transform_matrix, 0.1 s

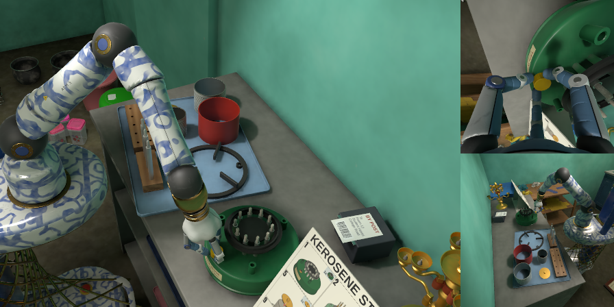R 461 -279 81, 23 -6 -97, 95 -21 24, 25, tips 0 -15 143, 20 8 146, -21 11 146. Base. Camera 283 -960 1052, 22 70 -68, 96 -26 4
matrix: 0.218 0.947 0.234 0.461 0.976 -0.210 -0.058 -0.279 -0.005 0.241 -0.971 0.081; gripper: 0.025; thumb: 0.000 -0.015 0.143; index: 0.020 0.008 0.146; middle: -0.021 0.011 0.146
base: 0.000 0.000 0.000

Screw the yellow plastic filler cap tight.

matrix: 0.297 0.927 0.229 0.460 0.955 -0.288 -0.073 -0.278 -0.002 0.241 -0.971 0.082; gripper: 0.031; thumb: 0.000 -0.026 0.146; index: 0.022 0.012 0.146; middle: -0.022 0.013 0.146
